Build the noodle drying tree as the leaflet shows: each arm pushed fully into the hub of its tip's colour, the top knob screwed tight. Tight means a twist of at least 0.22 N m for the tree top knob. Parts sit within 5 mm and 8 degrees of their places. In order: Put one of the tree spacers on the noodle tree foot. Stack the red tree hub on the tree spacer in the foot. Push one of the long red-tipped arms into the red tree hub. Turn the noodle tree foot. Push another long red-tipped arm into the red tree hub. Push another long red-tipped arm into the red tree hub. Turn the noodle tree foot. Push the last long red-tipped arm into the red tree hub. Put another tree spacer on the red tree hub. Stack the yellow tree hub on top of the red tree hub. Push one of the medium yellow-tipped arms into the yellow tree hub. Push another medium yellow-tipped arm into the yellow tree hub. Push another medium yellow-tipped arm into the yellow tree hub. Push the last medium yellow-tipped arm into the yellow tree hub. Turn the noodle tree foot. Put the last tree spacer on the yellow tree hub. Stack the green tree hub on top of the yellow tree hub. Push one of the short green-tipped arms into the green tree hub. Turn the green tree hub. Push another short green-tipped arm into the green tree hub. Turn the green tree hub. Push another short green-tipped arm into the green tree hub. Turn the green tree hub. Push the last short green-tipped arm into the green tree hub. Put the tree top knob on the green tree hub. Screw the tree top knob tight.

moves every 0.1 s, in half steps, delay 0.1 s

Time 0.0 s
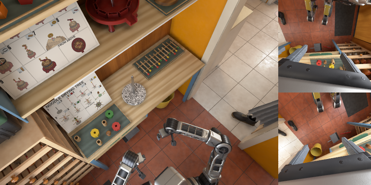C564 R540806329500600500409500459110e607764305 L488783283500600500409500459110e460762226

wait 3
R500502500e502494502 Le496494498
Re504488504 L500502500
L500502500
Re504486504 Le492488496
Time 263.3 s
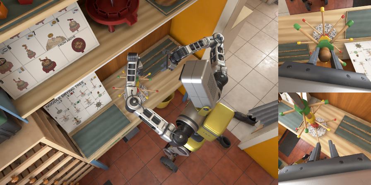C564 R537789442450586505510500599026e626756474 L488792429500600500407500464037e489746357

hold
hold
L502500500500492500500
L500500500500454500500
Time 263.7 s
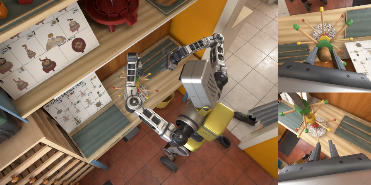C564 R536789442450586505510500599026e625756474 L488792429500600500407500462046e489746357

L500500500500412500500
L500500500500394500500
L500500500500390500500
L500500500500390500500
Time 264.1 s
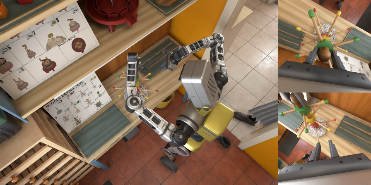C564 R536789442450586505510500599026e626756474 L488792429500600500447500415046e489745357

L500500500500390500500
L500500500500390500500e504484502
L500498500500390500500
L502498500500390500500
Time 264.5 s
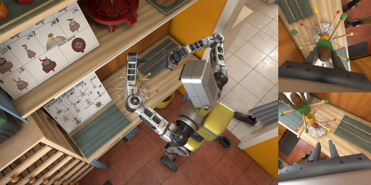C564 R536789442450586505510500599026e626756474 L488792429500600500537500407046e490743357

L502500500500392500500
L500500500500392500500
L500500500500390500500
L500500500500390500500
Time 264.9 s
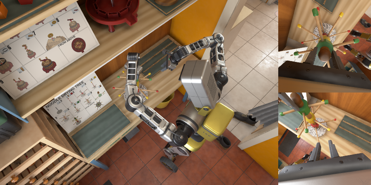C564 R536789442450586505510500599026e625756474 L488792429500600499594500465046e490741357

L500500502500390500500
L498500500500390502500
L500500500500390502500
L500500500500390500500
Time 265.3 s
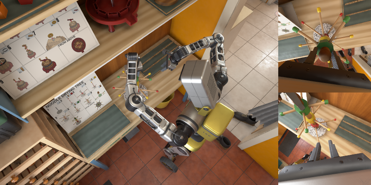C564 R536789442450586505510500599026e625756474 L488792429499600500589501545046e491740357

L500500500500390500500
L500500500500390500500
L500500500500390500500
L500500500500390500500
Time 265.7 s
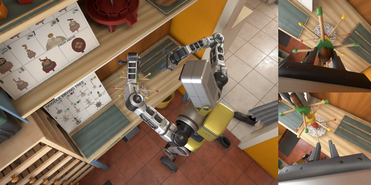C564 R536789442450586505510500599026e625756474 L488792429500600499536501593046e491738357

L500500500500392500500e508482502
L500500500500392500500
L500498500500390502500
L500500500500390500500
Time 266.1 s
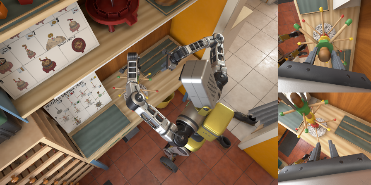C564 R536789442450586505510500599026e625756474 L488792429500600500456500590046e493735357

L500500500500398500500
L500500500500436500500
L500500500500478500460
L500500500500498500460
